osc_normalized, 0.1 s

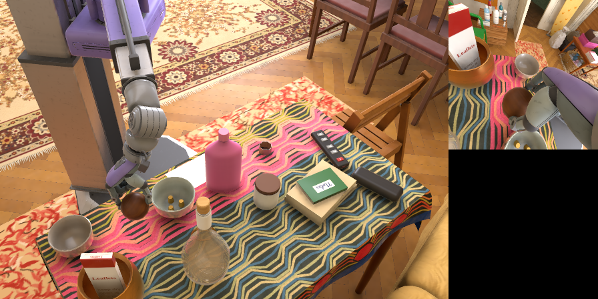R 237 -575 147, 27 -15 -95, -95 -20 -24, 32, tips 15 9 122, 15 81 123, 7 32 70, -8 28 64, -17 31 56. Camera 542 -1128 959, -9 68 -72, 99 14 1

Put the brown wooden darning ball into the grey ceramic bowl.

[-0.132, -0.044, -0.018, 0.062, -0.001, -0.020, 0.63, 0.000, 0.000, 0.000, 0.000, 0.000, 0.000, 0.000, 0.000, 0.000, 0.000, 0.000, 0.000, 0.000, 0.000, 0.000]
